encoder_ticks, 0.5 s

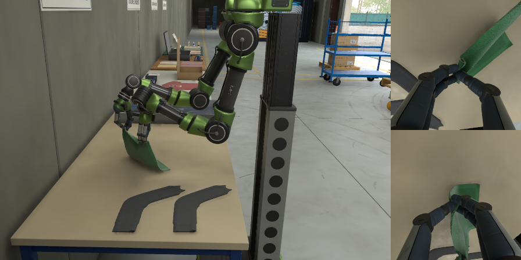R joints -11 21 92 14 -80 157, 616 -99 985, -6 -5 -100, -82 -57 8, 0, tips 0 -7 144, 12 0 146, -12 5 147. L joints -10 7 110 43 -106 100, 494 76 985, 13 -4 -99, -23 -97 1, 0, tips 0 9 144, 12 -3 147, -12 -3 146. Torso joints 713. Base. Camera 251 1595 1556, 0 -95 -32, -100 -1 2
1927,2282,3096,2207,1141,3836,0,0,-7,144,12,0,146,-12,5,147,1939,2125,3298,2538,837,3184,0,0,9,144,12,-3,147,-12,-3,146,713,0,0,2048

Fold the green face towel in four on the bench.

1896,2369,2872,2187,1260,3835,0,0,19,128,12,-21,133,-12,-19,134,2005,2210,3089,2562,838,3107,0,0,-17,129,12,19,133,-12,16,135,713,0,0,2048
